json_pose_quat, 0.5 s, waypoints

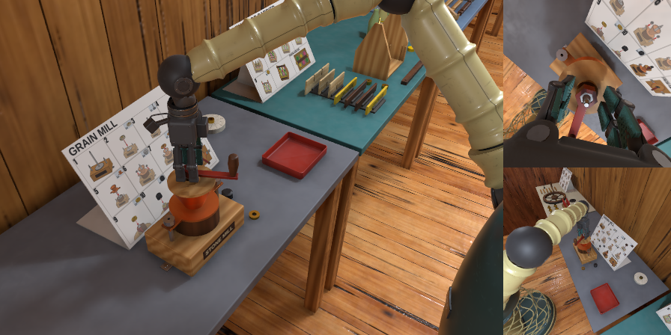R 798 -106 240, 0 0 -100, 26 -96 0, 52. Base. Camera 398 615 903, 25 -73 -63, -95 -33 0
{"arm": {"position": [0.798, -0.106, 0.240], "rotation": [0.002, -0.991, -0.132, 0.001], "gripper": 0.052}, "base": [0.000, 0.000, 0.000]}

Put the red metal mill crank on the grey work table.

{"arm": {"position": [0.797, -0.106, 0.238], "rotation": [0.002, -0.991, -0.134, 0.001], "gripper": 0.012}}
